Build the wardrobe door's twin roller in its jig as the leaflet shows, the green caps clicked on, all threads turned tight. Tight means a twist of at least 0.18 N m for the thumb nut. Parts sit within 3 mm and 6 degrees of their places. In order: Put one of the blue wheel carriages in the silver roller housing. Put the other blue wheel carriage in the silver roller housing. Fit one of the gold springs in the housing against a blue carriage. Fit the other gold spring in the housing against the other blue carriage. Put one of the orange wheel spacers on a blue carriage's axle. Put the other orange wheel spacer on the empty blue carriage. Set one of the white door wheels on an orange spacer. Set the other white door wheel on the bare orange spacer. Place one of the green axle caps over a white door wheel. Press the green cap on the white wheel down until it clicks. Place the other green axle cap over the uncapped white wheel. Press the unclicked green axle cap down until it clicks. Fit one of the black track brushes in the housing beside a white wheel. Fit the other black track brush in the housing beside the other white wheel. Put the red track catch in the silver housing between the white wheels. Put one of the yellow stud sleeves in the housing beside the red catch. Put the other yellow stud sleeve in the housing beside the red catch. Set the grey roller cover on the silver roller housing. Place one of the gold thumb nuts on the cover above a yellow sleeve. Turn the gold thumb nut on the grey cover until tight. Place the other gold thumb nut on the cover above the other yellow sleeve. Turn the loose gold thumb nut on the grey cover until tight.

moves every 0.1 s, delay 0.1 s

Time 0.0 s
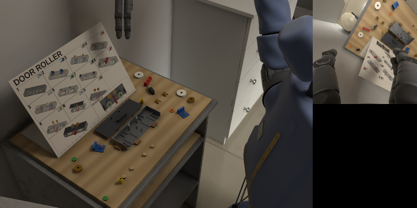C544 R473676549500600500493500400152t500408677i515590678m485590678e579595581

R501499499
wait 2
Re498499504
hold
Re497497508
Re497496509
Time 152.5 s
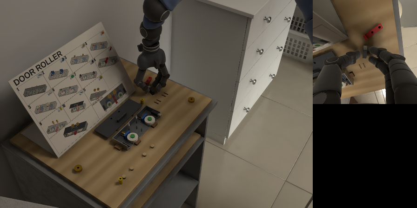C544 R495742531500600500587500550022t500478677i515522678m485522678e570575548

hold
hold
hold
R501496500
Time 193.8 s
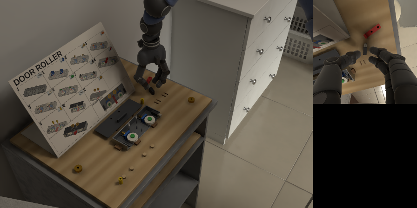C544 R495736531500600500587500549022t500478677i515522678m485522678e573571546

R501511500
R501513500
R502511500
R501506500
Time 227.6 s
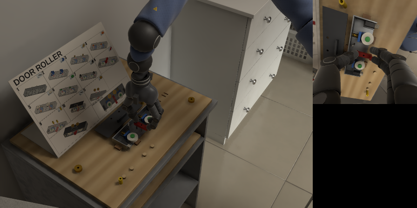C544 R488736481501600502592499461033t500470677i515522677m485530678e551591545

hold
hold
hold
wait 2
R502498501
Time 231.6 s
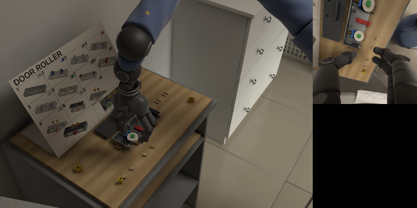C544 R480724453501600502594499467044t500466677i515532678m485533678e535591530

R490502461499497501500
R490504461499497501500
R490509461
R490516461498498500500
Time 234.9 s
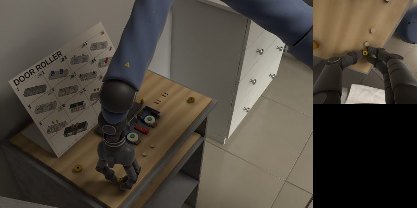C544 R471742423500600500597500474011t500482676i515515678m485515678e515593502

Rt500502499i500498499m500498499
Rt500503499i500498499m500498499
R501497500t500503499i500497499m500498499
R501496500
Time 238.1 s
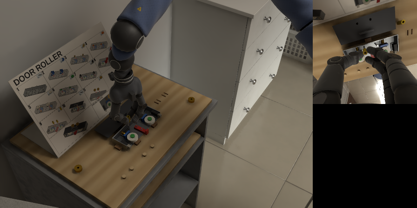C544 R476730479504600506581493558004t500486676i515513678m485511677e543581531

R501503499503501497500
R501503499503500497500
R501504500
R502505500
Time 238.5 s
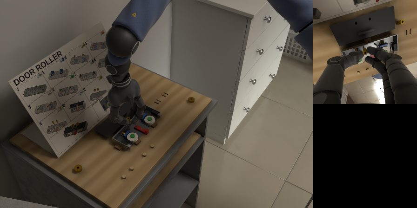C544 R476732479508599509581488557004t500486676i515513678m485511677e539581527

R502507500
R501508500
R501508500
R501508500
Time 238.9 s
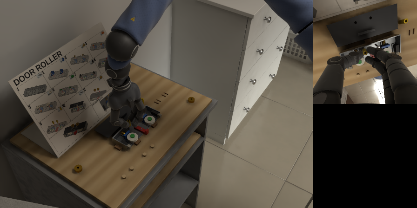C544 R476736479508599509581488557004t500486676i515513678m485511677e537584527

R502506500
R502503500
hold
R501499500t500501500i500497499
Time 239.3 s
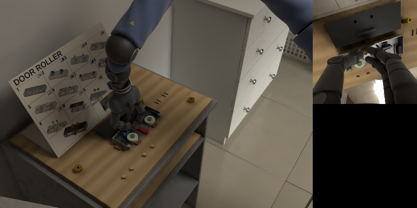C544 R476738479508599509581488557004t500486676i515513678m485511677e536585528

hold
hold
Rt500501500i500498500
Rt500500499i500501500
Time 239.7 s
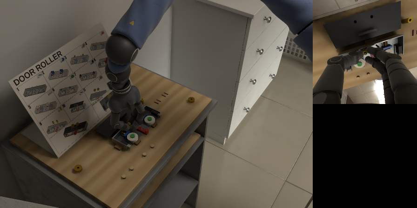C544 R476739479508599509581488557005t500485676i515513678m485511677e536586528

Rt500499500i500502500m500502500
Rt500497500i500503500m500503500
Rm500503500
hold
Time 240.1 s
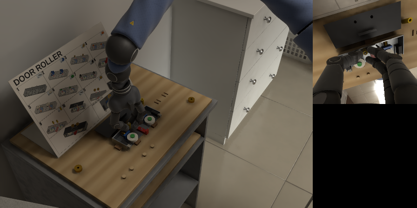C544 R476739479508599509581488557010t500483676i515516678m485514677e536586528

Ri500501500m500503501
Rt500499500i500501500
R501496499
R501493500m500502500
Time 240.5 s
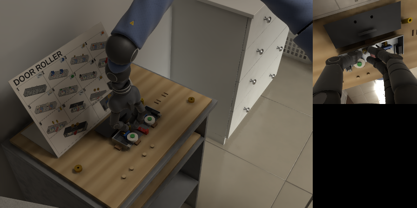C544 R476738479508599509581488557012t500482676i515517678m485516678e536585528

R503487503500498500500
R504481507498494500500m500501500
R506478515496486500500e520479503
R510480527493476499500e527474505
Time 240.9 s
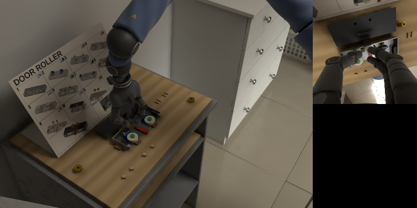C544 R477732482507599507575490566013t500481676i515517678m485517678e542579529

R512485535491468500500e532479512
R513491540490464501500
R513496543490463502500
R513500543490462503500
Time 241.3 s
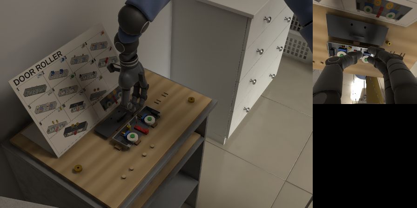C544 R482728498506600496533502594013t500481676i515517678m485517678e557570534

R513504541491464504500
R513509538491466505500
R511511531493471505500e504500503
R508510522495480504500e495500497
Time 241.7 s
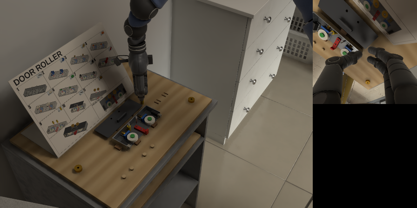C544 R486732514504599485484515598014t500481676i515517678m485517678e564568538

R505507512498489502500
hold
hold
hold
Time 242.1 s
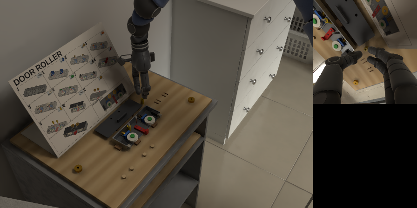C544 R487734517504599484474517595014t500481676i515517678m485517678e563567537

R502503500t500498500i500502499m500502500
R502508500
R502513499i500502500
R502515499
R502513500
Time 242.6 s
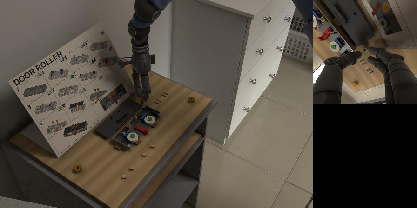C544 R488739517504599484475517595017t500480676i515519678m485519678e561570538

R501508500
R501502500
hold
hold
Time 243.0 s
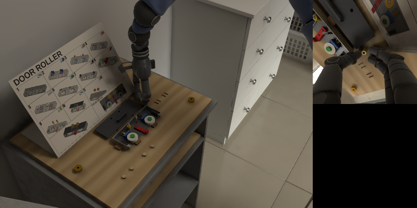C544 R488742517504599484475517595017t500479676i515519678m485519678e560572539

hold
Rt500503500i500496500m500496500
Rt500504500i500495500
R501498499t500504500i500495500m500496500
Rt500504500i500496500m500496500
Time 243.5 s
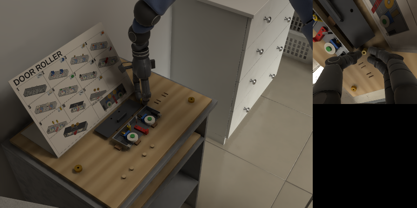C544 R488742517504599484475517595011t500482676i515516678m485516678e560572539

Rt500502499i500498499m500498499
Rt500503499i500497499m500497499
hold
R502497500
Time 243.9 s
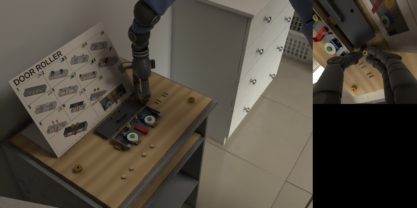C544 R488742517504599484475517595006t500485676i515514678m485513677e560572539

R502494500i500497499
R501488499
R501484499
R502484500
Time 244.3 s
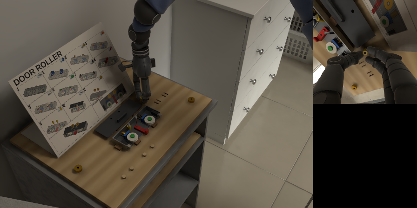C544 R488739517504599484475517595005t500485676i515514678m485512677e562569538

R502487500
R501492500
hold
hold
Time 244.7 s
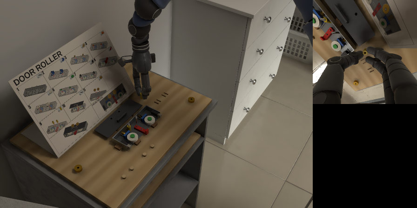C544 R488735517504599484475517595005t500485676i515514678m485512677e563567537

hold
R501492496500504500500
R501486491501510499500
R499482483503519499500
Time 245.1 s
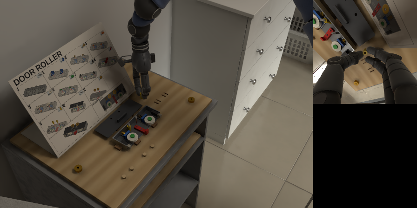C544 R487734516504599484479517596005t500485676i515514678m485512677e565566537

R497481475504528499500
R497485471504534500500
R497490469504536500500
R497495468504537500500
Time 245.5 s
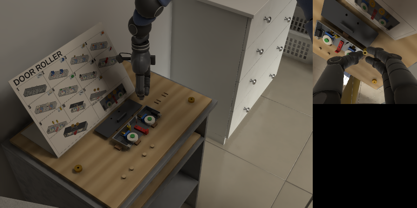C544 R486728506499599489521511597005t500485676i515514678m485512677e567566539

R496498468503537501500
R496502469502536502500
R497505472501533502500
R498506478500525502500
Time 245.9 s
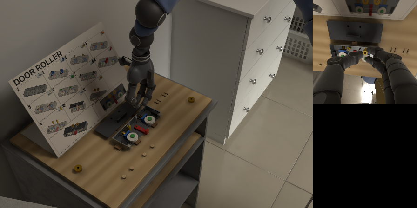C544 R484728493493600496568508573005t500485676i515514678m485512677e562572540

R500506486500516501500
R501503493500508501500
hold
hold
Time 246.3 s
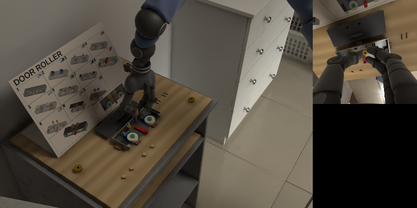C544 R483731488490600498581509558005t500485676i515514678m485512677e560575541

hold
R501499500
R501501500501500500500
R501503501
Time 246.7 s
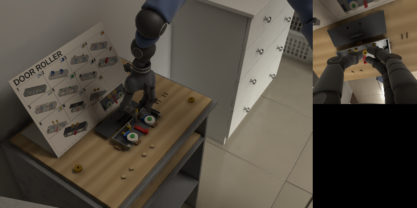C544 R483731488490599498581509558005t500485676i515514678m485512677e559575541

R501504501501500499500
R502504500
R502505499
R501507500
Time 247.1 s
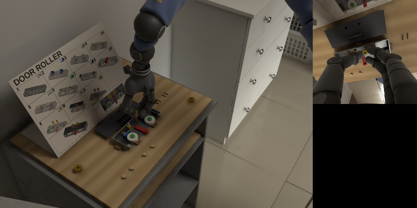C544 R483733488491600499581508558005t500485676i515514678m485512677e557577540

R501508500
R501506500
R502503500
R502501500
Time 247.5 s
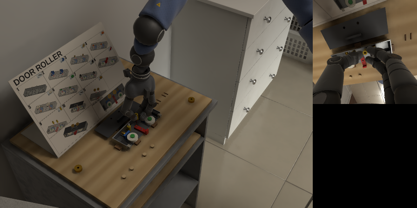C544 R483737488491600499581508558005t500485676i515514678m485512677e556579541

Rt500501500
hold
hold
Rt500501500i500499500
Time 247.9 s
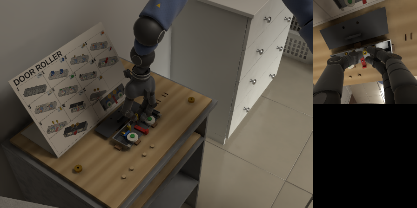C544 R483737488491600499581508558005t500485676i515513678m485512677e556579541

Rt500501500i500501500
Rt500499500i500502500m500502500
Rt500498500i500503500m500503500
Ri500502500
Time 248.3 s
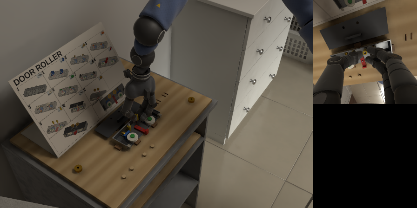C544 R483737488491600499581508558008t500484676i515515678m485513677e556579541

hold
R501496499t500499500i500501500
R501493499t500499500i500501500m500502501
R500488500500503500500t500499500
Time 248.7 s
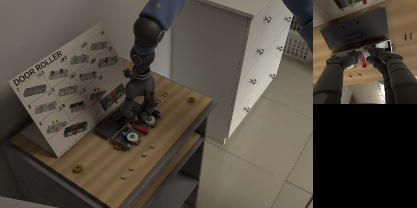C544 R483736488491600499581508558011t500482676i515517678m485515677e556578541

R498483501499507500500t500499500i500501500m500502501
R495482501499515499500
R491485502498525498500t500499500
R487491503498532497500m500501500e492510501
